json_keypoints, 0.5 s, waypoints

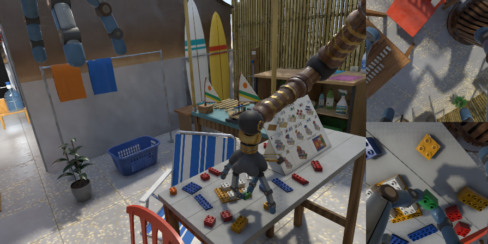R 433 -62 70, 9 -1 -100, 7 100 0, 25, tips 0 -22 179, 116 0 177, 0 23 178, -119 0 175. L 368 478 633, 0 0 -100, 0 -100 0, 195, tips 0 110 179, 110 0 179, 0 -110 179, -110 0 179. Base. Camera -65 572 642, 75 -57 -33, -63 -77 -10
{"right": {"points": [422.1, -61.5, 189.8, 431.4, -84.7, 70.3, 434.7, -40.1, 70.3], "thumb": [0.0, -21.5, 178.6], "index": [115.9, 0.1, 177.0], "middle": [-0.4, 22.8, 178.4], "ring": [-119.3, 0.0, 175.4]}, "left": {"points": [367.6, 478.6, 753.2, 367.8, 370.7, 633.3, 368.0, 586.1, 633.1], "thumb": [0.0, 109.8, 178.8], "index": [109.9, 0.0, 178.8], "middle": [0.0, -109.9, 178.8], "ring": [-109.8, 0.0, 178.8]}, "base": [0.0, 0.0, 0.000]}

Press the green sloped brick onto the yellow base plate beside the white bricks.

{"right": {"points": [486.3, -63.1, 191.6, 503.0, -70.7, 72.1, 487.1, -45.2, 72.0], "thumb": [0.0, 1.8, 164.0], "index": [116.1, 0.1, 177.0], "middle": [-0.3, -11.0, 156.6], "ring": [-115.3, 0.0, 177.4]}, "left": {"points": [367.8, 478.8, 753.1, 368.0, 371.0, 633.2, 368.3, 586.4, 633.1]}, "base": [0.2, 0.0, 0.000]}
